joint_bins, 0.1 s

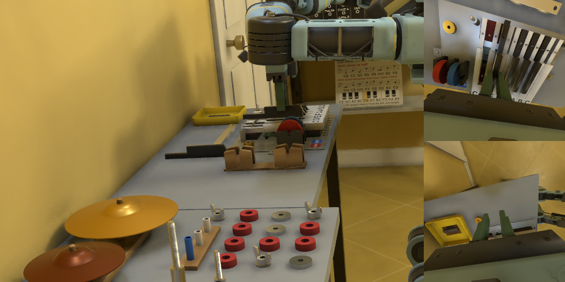R joints 139 55 -98 115 -80 90 -31, 470 -256 105, 1 0 -100, -100 -1 -1, 23. L joints 128 16 -90 104 -86 90 -92, 450 11 74, 1 0 -100, 1 -100 0, 10. Torso joints 320. Base. Camera 146 1732 468, 27 -93 -26, -96 -25 -11

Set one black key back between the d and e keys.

128 128 128 128 128 128 128 53 127 128 128 128 128 128 127 0 128 128 128 128
